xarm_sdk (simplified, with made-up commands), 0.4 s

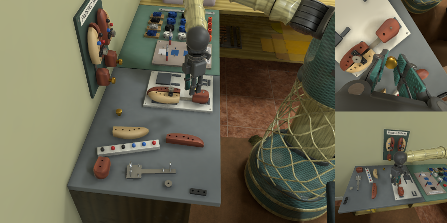R 569 -440 138, 0 0 -100, 37 93 1, 25. Base. Camera 1350 99 953, -53 -46 -71, -66 75 2
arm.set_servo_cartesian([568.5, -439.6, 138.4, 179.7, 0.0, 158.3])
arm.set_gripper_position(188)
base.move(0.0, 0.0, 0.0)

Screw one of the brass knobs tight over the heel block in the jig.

arm.set_servo_cartesian([514.0, -435.8, 138.1, 179.6, -0.2, 188.2])
arm.set_gripper_position(1)
